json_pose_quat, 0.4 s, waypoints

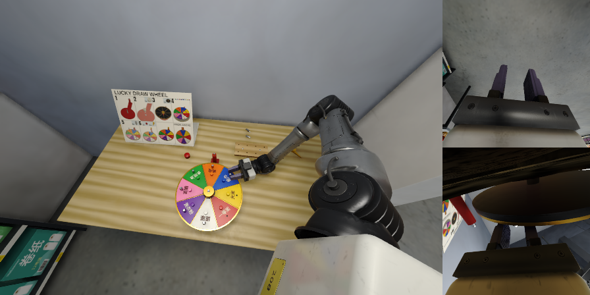R 317 -321 76, 65 76 -8, -76 65 0, 28. L 360 330 187, 0 0 -100, -86 -51 0, 34. Base. Head -56 57. Camera 199 -58 736, 31 -46 -83, -83 -56 0
{"right": {"position": [0.317, -0.321, 0.076], "rotation": [0.615, -0.306, 0.670, 0.283], "gripper": 0.028}, "left": {"position": [0.360, 0.330, 0.187], "rotation": [0.002, -0.868, 0.497, 0.000], "gripper": 0.034}, "base": [0.000, 0.000, 0.000], "head": [-0.977, 0.988]}

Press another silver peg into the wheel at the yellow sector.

{"right": {"position": [0.315, -0.324, 0.081], "rotation": [0.615, -0.308, 0.669, 0.281]}}
